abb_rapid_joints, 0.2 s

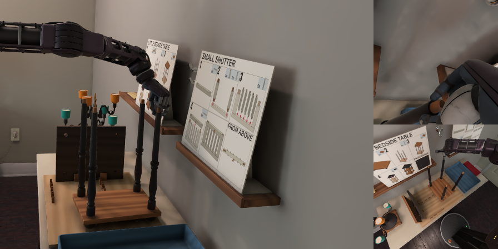R joints 94 17 -109 54 67 -68 81, 687 -149 415, -1 0 -100, 82 -58 0, 12, tips 12 22 104, 13 56 105, 6 37 54, -8 35 48, -18 35 44. Torso joints 901. Base. Camera 271 -1474 707, 36 91 -23, 93 -35 9
MoveAbsJ [94.0,17.0,-109.2,53.9,66.6,-68.5,81.0], vmax, fine, tool0;
g_MoveTo 11.8;
Set_thumb [12.5,21.9,103.9];
Set_index [12.7,55.7,105.4];
Set_middle [6.0,37.0,54.0];
Set_ring [-8.3,35.4,48.3];
Set_little [-18.2,35.2,43.7];
Set_torso [900.6];
Set_base [0.0,0.0,0.0];

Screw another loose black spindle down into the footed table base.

MoveAbsJ [94.4,24.4,-108.0,61.4,69.2,-55.4,60.1], vmax, fine, tool0;
g_MoveTo 14.5;
Set_thumb [12.5,19.7,103.8];
Set_index [12.7,59.6,105.4];
Set_middle [5.5,37.0,57.5];
Set_ring [-8.3,34.9,50.8];
Set_little [-18.2,34.6,45.2];
